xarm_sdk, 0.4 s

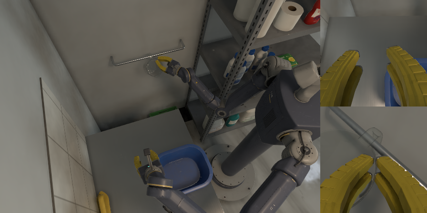R 680 -469 122, 83 -55 -7, -48 -78 40, 2. L 703 264 305, 32 -65 -69, -89 -46 3, 41. Camera 629 563 1297, 1 -50 -87, -100 -5 1
right.set_servo_cartesian([680.5, -468.7, 121.7, 100.1, -65.8, 47.4])
right.set_gripper_position(14)
left.set_servo_cartesian([703.0, 264.2, 304.6, 177.9, -46.2, -61.2])
left.set_gripper_position(319)

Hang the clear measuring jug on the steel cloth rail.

right.set_servo_cartesian([681.1, -471.3, 116.0, 97.6, -65.4, 49.7])
right.set_gripper_position(0)
left.set_servo_cartesian([702.9, 264.1, 304.7, 177.9, -46.2, -61.2])
left.set_gripper_position(309)
